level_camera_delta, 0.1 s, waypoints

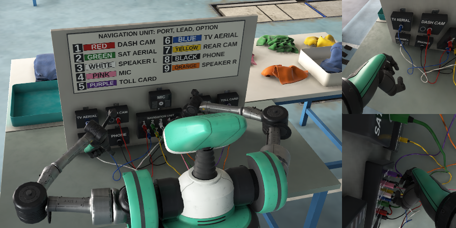R 30 1142 1526, -81 53 27, 57 82 10, 10, tips 17 29 106, 18 65 108, 6 43 76, -10 40 66, -21 39 59. L -213 1083 1281, 45 88 17, 75 -26 -61, 12, tips 17 -28 106, 18 -66 108, 6 -44 74, -10 -40 66, -21 -39 59. Base. Camera 1272, 2 57 82, 100 -3 0

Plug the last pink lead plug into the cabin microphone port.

R501498493503503500501t500500500i500500500m500500499l500500499 L500500499499499501499t500499500i499500499m500500500r500500499l500500500 B499500500
